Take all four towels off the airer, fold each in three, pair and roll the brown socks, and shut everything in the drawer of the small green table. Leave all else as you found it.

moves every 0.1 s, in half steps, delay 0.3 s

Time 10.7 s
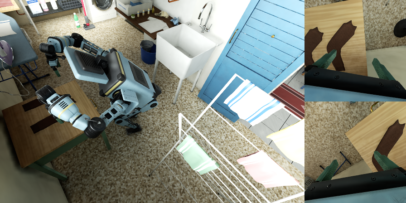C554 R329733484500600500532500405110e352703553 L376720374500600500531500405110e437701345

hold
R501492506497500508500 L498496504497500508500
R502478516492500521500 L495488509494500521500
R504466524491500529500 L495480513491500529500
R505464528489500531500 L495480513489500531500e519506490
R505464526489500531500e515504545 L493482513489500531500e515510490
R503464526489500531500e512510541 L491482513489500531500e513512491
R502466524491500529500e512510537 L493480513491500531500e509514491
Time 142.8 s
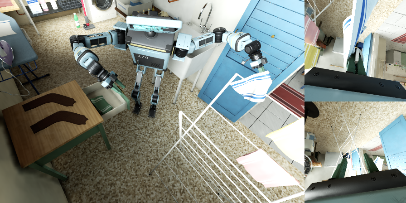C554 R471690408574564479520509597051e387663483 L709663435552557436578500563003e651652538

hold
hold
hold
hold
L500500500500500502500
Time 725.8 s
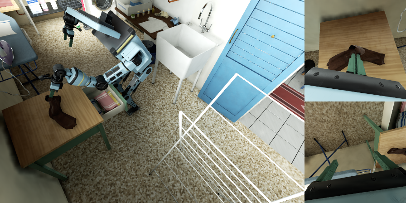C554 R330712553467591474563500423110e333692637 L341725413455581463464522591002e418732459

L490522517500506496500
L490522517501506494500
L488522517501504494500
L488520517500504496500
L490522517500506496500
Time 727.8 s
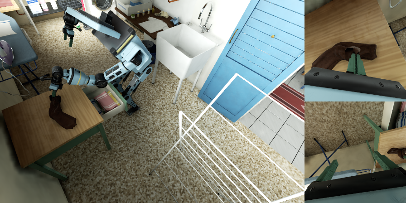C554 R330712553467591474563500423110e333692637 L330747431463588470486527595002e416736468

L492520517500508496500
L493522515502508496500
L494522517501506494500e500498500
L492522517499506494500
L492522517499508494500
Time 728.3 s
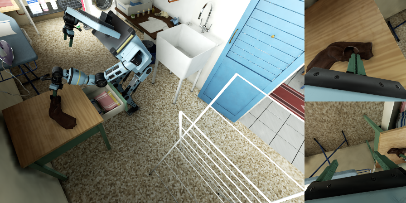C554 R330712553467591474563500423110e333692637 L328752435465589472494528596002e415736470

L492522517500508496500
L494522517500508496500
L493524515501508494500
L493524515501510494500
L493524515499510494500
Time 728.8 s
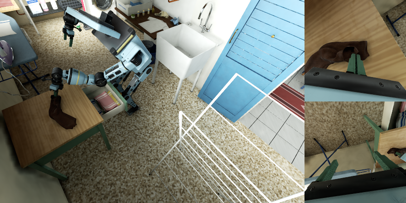C554 R330712553467591474563500423110e333692637 L326758440468591474502528596002e414736471

L495522515499508494500
L497514508
hold
hold
hold
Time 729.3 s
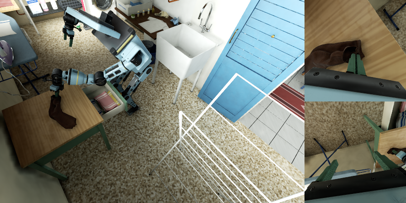C554 R330712553467591474563500423110e333692637 L324765444471593476511528595002e413735473

L492502503498504500500
L485504508498508498500
L481504510498510498500
L485506508498508498510
L490504505498504498506
hold
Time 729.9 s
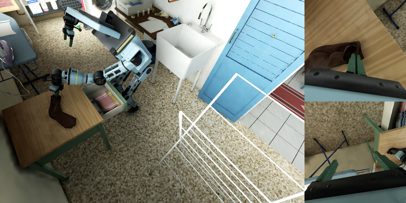C554 R330712553467591474563500423110e333692637 L323766445471593476514529595002e412733473

hold
hold
hold
L500500500500500500508
hold
hold
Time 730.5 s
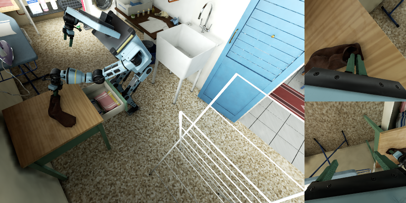C554 R330712553467591474563500423110e333692637 L320767446471593476518530594007e411731474

hold
L500500500500500500507
hold
L500498500
L500490502
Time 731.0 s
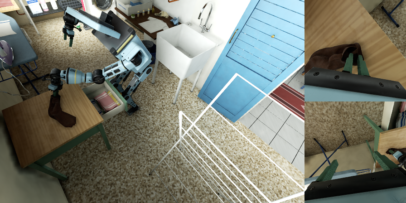C554 R330712553467591474563500423110e333692637 L320767446471593476518530594015e411731474

L502480504
L505476506
L505476506
L503476508
L503476508
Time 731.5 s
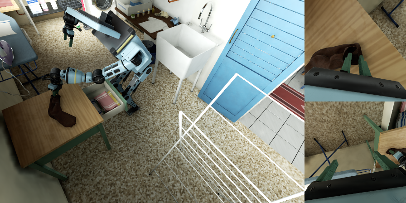C554 R330712553467591474563500423110e333692637 L321764446471593476518530594022e411730474

L503476506e503496492
L502478504e503494488
L502486502
hold
hold
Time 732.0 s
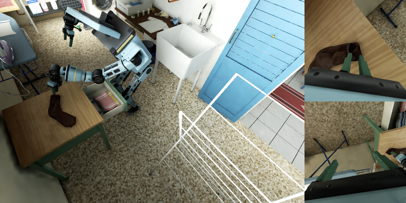C554 R330712553467591474563500423110e333692637 L322758448471593476518530594022e411730474

hold
L511492491496512498504
L522482480492522497508
L528480475491526495500
L528480475491526495503
L528482475491526495500
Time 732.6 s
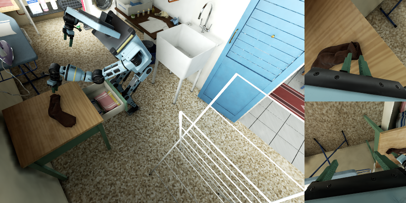C554 R330712553467591474563500423110e333692637 L323755448471593476521531593026e411730472

L526480475491524493504
L526480475491524493500
L526478477491526495504
L528480475491526495500
L527482473491526495500
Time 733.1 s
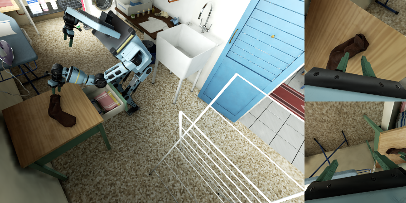C554 R330712553467591473563500423110e333692637 L330750441470592475544537582037e416734465

L529492469489526495500
L530500465490528497503e532512460
L532504462492530497500
L534506460491530495500
L532506460491530495500
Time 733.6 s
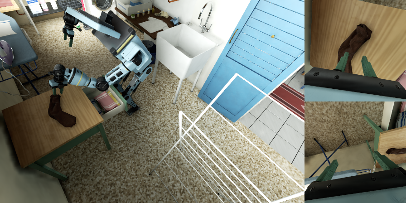C554 R330712553467591473563500423110e333692637 L338745434467591475564541565041e421736458

L532504460492530497504
L532504460492530497500
L532506460492530497500
L532504462492530497500
L534504462492530497503
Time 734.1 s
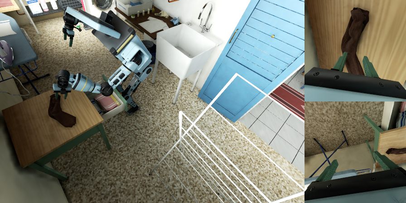C554 R330712553467591473563500423110e333692637 L346747424464590476581543540048e431739448

L532504460492530497500
L532506460492530497500
L534504462490530497500
L534504462490530497504
L532506462491530495500
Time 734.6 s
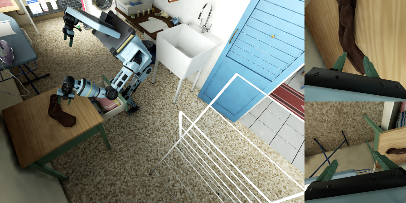C554 R330712553467591473563500423110e333692637 L355748413460589480590543512051e441741440

L532506460491530495500e539490470
L534504460492530497500
L534504462492530497503
L534506462492530497500
L532508462492530497500
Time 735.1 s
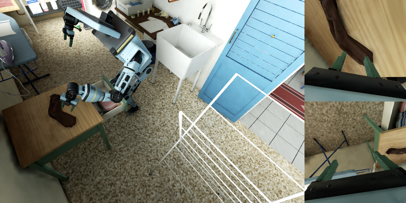C554 R330712553467591473563500423110e333692637 L364749403458589483590539482055e451740432

L523522465498522502500
L511534469505514508500
L505542469507510509500
L503542472507510509500
L505544473509510509500
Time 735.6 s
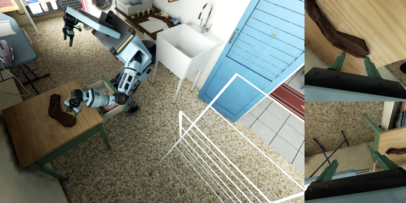C554 R330712553467591473563500423110e333692637 L372752393455589489583536457058e460738427

L505538473509508509500
L504524483505506506500
L501508494
hold
hold
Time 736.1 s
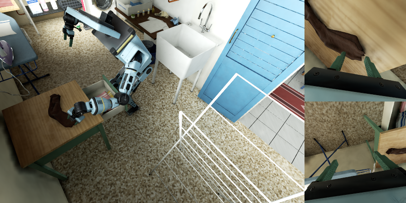C554 R330712553467591474563500423110e333692637 L374763385448585501575546453058e462740427

hold
L500502500
L500504500
L500506498500498500500
L500506498
L500506498
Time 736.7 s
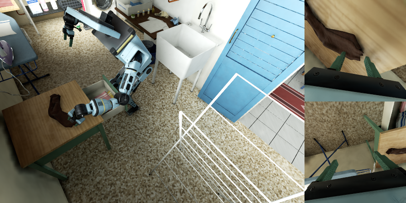C554 R330712553467591474563500423110e333692637 L374764384447585502574547452058e462740427

L500506498
L500506500
L500506500
L500506500
L500506500
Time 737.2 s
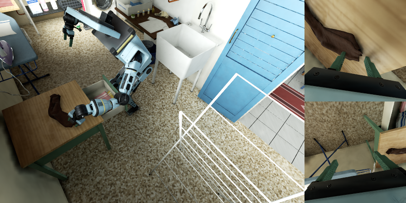C554 R330712553467591474563500423110e333692637 L374766383447585501574547452058e462740428

L500500500
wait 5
L498500502497500490500
L496498504494502483497
L496498504492502481500
L498498502492502481495
